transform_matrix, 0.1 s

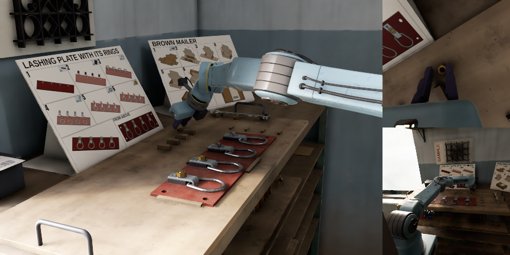R 816 -320 857, 59 -21 -78, -32 -95 1, 25. Base. Camera 256 816 1187, 41 -87 -26, -91 -42 -2
matrix: 0.741 -0.324 0.589 0.816 -0.245 -0.946 -0.212 -0.320 0.626 0.012 -0.780 0.857; gripper: 0.025
base: 0.000 0.000 0.000

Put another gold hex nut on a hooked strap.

matrix: 0.741 -0.325 0.588 0.816 -0.246 -0.946 -0.213 -0.320 0.625 0.013 -0.780 0.848
